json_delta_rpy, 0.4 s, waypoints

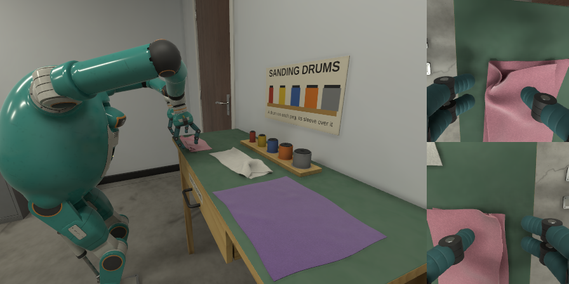R 454 -83 902, 17 -1 -99, -99 -1 -17, 46, tips 0 -32 146, 12 31 147, -12 31 147. L 461 158 902, 18 0 -98, 98 1 18, 45, tips 0 32 146, 12 -31 147, -12 -31 147. Base. Camera 276 -953 1160, 31 91 -28, 94 -33 -5

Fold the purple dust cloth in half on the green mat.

{"right": {"position": {"x": 19.5, "y": -14.4, "z": 24.9}, "rotation": {"roll": 0.2, "pitch": 1.5, "yaw": 0.0}, "grip": 0.37, "thumb": {"thumb_x": 0.0, "thumb_y": -0.2, "thumb_z": 0.1}, "index": {"index_x": 0.0, "index_y": -0.6, "index_z": 0.3}, "middle": {"middle_x": 0.0, "middle_y": 0.4, "middle_z": -0.2}}, "left": {"position": {"x": 17.1, "y": -14.4, "z": 25.6}, "rotation": {"roll": -0.2, "pitch": 1.8, "yaw": 0.0}, "thumb": {"thumb_x": 0.0, "thumb_y": 0.6, "thumb_z": 0.0}, "index": {"index_x": 0.0, "index_y": -0.8, "index_z": 0.1}, "middle": {"middle_x": 0.0, "middle_y": -0.4, "middle_z": 0.1}}, "base": {"forward": 0.0, "left": -0.1, "turn_left": 0.0}}
